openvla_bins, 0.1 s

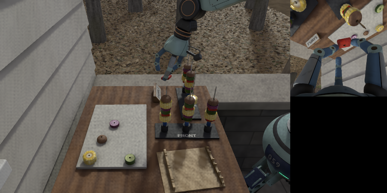R 82 -95 864, -30 79 53, -89 -3 -46, 43, tips 0 -8 148, 36 22 147, -33 19 147. Base. Camera 656, -1 -82 -57

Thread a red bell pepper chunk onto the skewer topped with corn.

144 119 130 132 110 127 69 128 128 128 128 128 128 128 128 128 128 128 128
